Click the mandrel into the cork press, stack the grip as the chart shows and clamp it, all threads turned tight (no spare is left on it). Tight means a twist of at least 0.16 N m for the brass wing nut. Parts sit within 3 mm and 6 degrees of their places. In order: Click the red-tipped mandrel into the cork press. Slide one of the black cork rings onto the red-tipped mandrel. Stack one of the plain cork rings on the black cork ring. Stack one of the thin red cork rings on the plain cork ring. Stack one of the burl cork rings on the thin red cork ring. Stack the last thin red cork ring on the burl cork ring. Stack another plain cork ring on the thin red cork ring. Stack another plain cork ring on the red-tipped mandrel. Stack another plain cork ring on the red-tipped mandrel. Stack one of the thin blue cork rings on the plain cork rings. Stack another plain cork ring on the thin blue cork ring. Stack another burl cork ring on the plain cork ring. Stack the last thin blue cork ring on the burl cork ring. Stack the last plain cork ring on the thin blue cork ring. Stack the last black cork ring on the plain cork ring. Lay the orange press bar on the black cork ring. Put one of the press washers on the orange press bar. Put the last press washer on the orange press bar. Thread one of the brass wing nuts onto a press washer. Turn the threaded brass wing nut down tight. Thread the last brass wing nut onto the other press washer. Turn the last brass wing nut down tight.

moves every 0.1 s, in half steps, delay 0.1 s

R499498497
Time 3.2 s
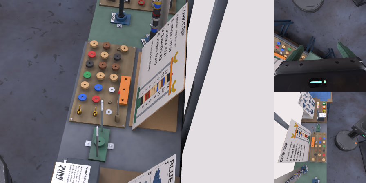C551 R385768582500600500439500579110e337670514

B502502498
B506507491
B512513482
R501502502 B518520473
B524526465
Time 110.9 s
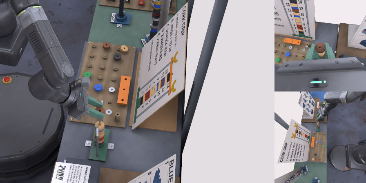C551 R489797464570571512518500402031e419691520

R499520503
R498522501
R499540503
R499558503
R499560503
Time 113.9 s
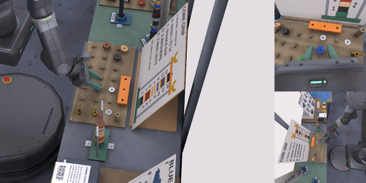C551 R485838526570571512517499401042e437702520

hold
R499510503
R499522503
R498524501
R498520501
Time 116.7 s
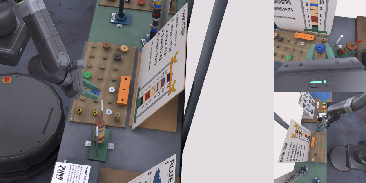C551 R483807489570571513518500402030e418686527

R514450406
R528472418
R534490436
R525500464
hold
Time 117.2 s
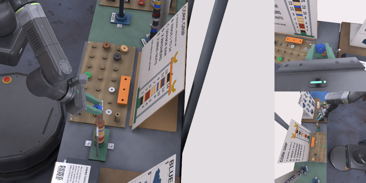C551 R488797466569571513518500402030e418690521

R499496503
hold
R499500503
R499508503
R498516504
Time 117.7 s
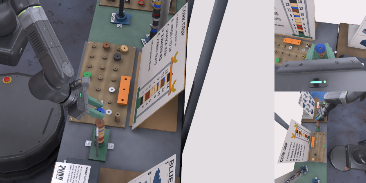C551 R490798464570571512517500402030e419691520

R498520504
R499522503
R499532503
R498544501
R498544501
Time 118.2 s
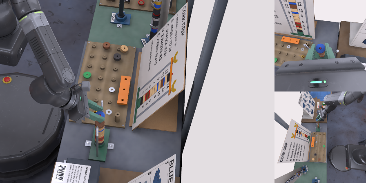C551 R490804465570571512517500402030e421694517

R499536503500502500512
R499518503
hold
hold
hold
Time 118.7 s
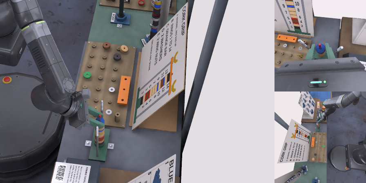C551 R490812465570571512517500401030e423698513

hold
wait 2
R481496500
R461496500
R446498518501496502500
R443502545501492506500
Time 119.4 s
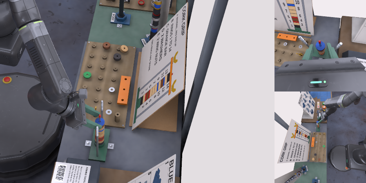C551 R486811464570571512517500401042e421697513

R468512579503490510500
R497520602504490511500
R515526612504490511500
R519524612503490510500
R519526612505490509500
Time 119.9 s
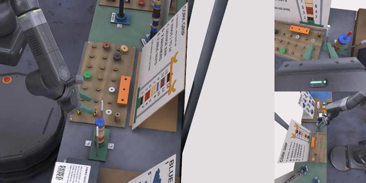C551 R480815485563575519524504403042e421692520

R518526610505490509500
R518526610503488510500
R521524611503488510500
R526524610505490509500
R529524608505490509500
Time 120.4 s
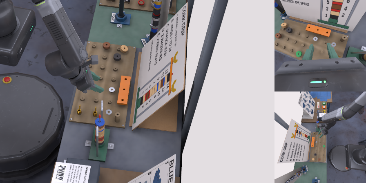C551 R486823514554580528533510406042e431691531

R532524606505490509500
R536524604505490509500
R538524603505490509500
R539524602503490510500
R540524604505490509500
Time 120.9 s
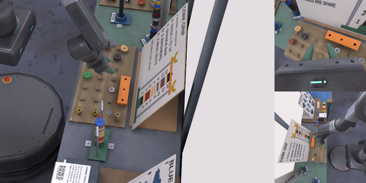C551 R495830542544582536540518410042e444693544

R539524605505490509500
R538524603505490509500
R538522600504490507500
R534520589504490507500
R527516573504492507500
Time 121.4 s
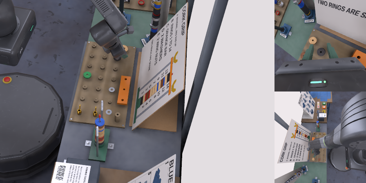C551 R506837570533584543547525415042e457699561

R514508540
R504502514
hold
hold
hold
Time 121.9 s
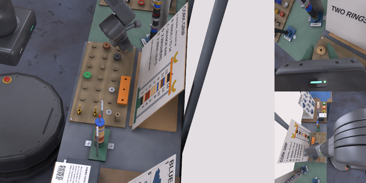C551 R510839580529584545549528417042e461702567

hold
R498498497
hold
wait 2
R494512501501500497500
R488524503500500496500
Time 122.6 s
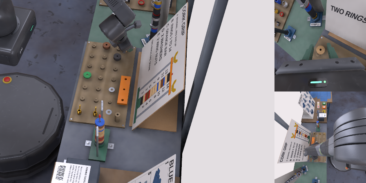C551 R510839579529584545549528417042e461702567

R488526503
R490518503
R492510502
R494506501
hold
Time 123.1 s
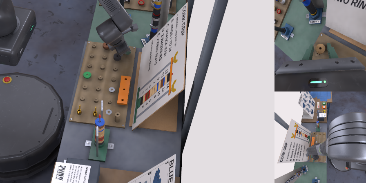C551 R508845580531584545549527417042e463705566

hold
R499498498500500500485
hold
hold
R498500501
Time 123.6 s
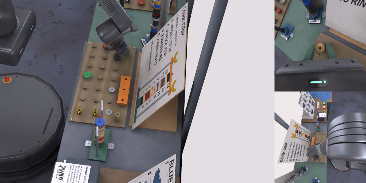C551 R508845580531584545549527417031e463706565

hold
hold
R498498501500500500495
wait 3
R500488500
R502472496499502498500
R497448479498504497500
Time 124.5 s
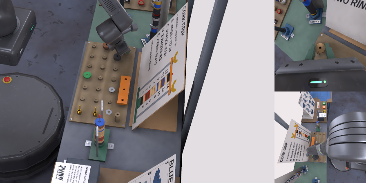C551 R508843580531584545549526417031e463705565

R491432457497506495500
R491432429496508493500
R490444408495510491500
R490454397495510491500
R488458393495510491500
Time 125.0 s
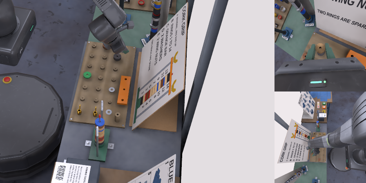C551 R506828563539583540544521413031e451694560

R490458392495510491500
R491456394495510491500
R489458395495510491500
R489458395495510491500
R489458395495510491500
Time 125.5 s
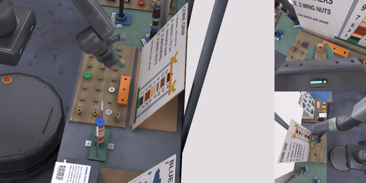C551 R504817534549581532538514408031e439688548

R491458394497510490500
R491458394497510490500
R489458395495510491500
R489456395495510491500
R489456395495510491500
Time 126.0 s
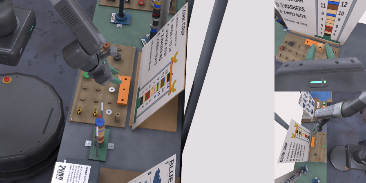C551 R501806505558578525530508405031e430687537

R489458395497510490500
R485462395497510490500
R473470395497510490500
R462480400495510491500
R455492415495510491500
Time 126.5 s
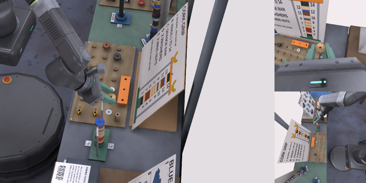C551 R496796476566573517522503402031e423689527

R456502438496508493500
R472504465
R491500489499502498500
R498498501
hold
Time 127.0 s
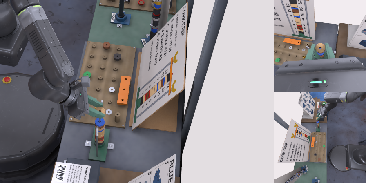C551 R490796464570571512517500401031e419691520

hold
hold
R500498504
R499498505
hold
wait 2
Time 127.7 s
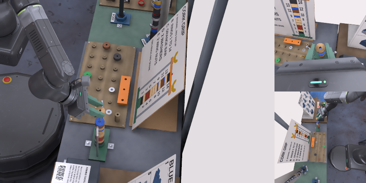C551 R489796465570571512517500401031e419691520

R499506503
R498514504
R497520502
R498522501
R499530503
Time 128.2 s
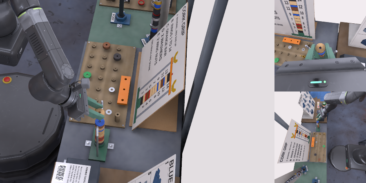C551 R489800464570571512517500401031e419692519

R499538503
R498536501
R498530501500500500511
R499514503
hold
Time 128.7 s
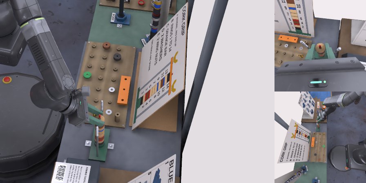C551 R489809464570571512517500401031e422696515

R498498504
hold
hold
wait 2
R483496499
R463494501
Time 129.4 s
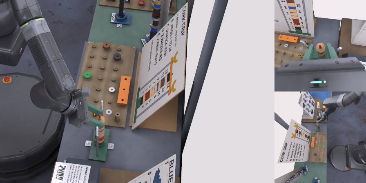C551 R489809465570571512517500401042e422697515

R447498517
R446504541
R471514573
R501522597
R519528607500498500500
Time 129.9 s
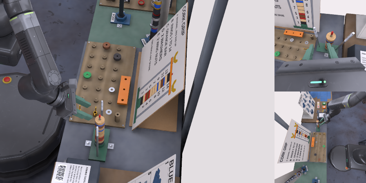C551 R479811475570570512517500401042e417692517

R523530605500494500500
R523530605500492500500
R524528607500490500500
R525528609500488500500
R524530607501488502500
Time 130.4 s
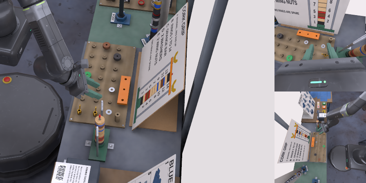C551 R486819503569571516523499403042e424690525

R524530607501488502500
R524528607500490500500
R524528607500490500500
R524530607502488499500
R523530605502488499500
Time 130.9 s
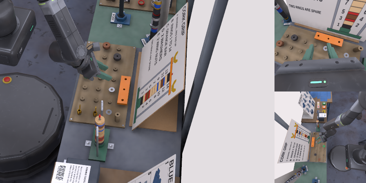C551 R493828532566571523533500405042e436693532

R523528605499488498500
R524528607499488498500
R524528604502488499500
R520526593502490499500
R514520575502492499500
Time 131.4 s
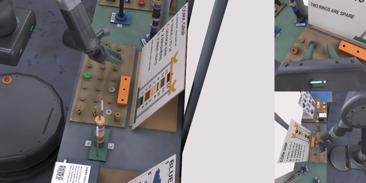C551 R500836560564571530542500409042e450699542

R508510544
hold
hold
hold
hold
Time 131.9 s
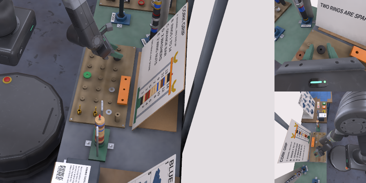C551 R501838567563571532545500411042e455702547

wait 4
R499512498
R501524497
R501524497
R498518501
R498512501
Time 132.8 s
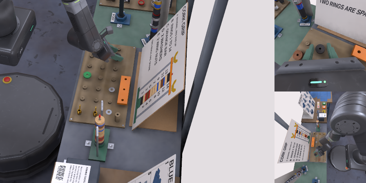C551 R502842567563571532545500411042e458706545

R498508501
R498502501499500498500
hold
hold
R498498501500500500485
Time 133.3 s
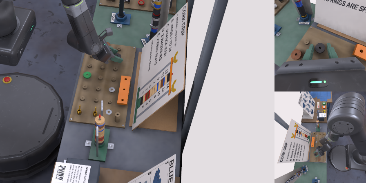C551 R501844567564570531545499411042e459708544

hold
hold
hold
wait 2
R500498500500500500495
hold
